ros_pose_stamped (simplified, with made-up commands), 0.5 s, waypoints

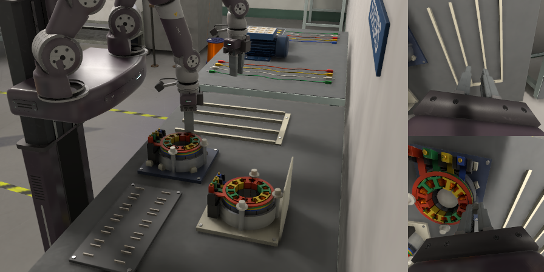R 308 79 85, 0 0 -100, -34 94 0, 14. L 395 346 189, 0 0 -100, 36 93 0, 25. Base. Camera 724 -1087 687, -27 85 -46, 95 30 -1
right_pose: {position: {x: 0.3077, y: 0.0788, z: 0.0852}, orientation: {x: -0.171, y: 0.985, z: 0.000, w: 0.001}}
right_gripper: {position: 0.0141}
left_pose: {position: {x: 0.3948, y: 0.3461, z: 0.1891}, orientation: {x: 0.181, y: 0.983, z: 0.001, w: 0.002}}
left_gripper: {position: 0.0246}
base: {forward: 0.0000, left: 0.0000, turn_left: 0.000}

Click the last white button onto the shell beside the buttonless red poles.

right_pose: {position: {x: 0.3078, y: 0.0791, z: 0.0873}, orientation: {x: -0.171, y: 0.985, z: -0.001, w: -0.001}}
right_gripper: {position: 0.0000}
left_pose: {position: {x: 0.3964, y: 0.3469, z: 0.1891}, orientation: {x: 0.181, y: 0.983, z: 0.000, w: 0.001}}
base: {forward: 0.0001, left: 0.0001, turn_left: 0.000}
